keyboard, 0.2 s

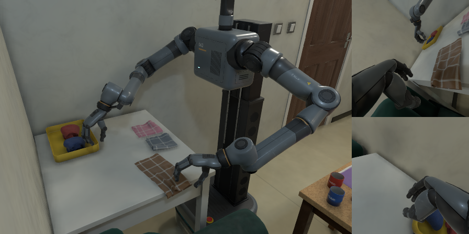R -341 591 932, 5 99 -9, -83 -1 -55, 26, tips 17 25 123, 25 68 125, 6 68 125, -14 68 121. L 44 601 696, -46 88 -12, 88 44 -17, 57, tips 17 -10 124, 27 -84 125, 6 -84 125, -16 -84 121. Base. Camera 1477, 0 46 89, 100 0 0

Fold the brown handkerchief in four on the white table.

L> d5 f8 w1 k2 e7 j4 x1
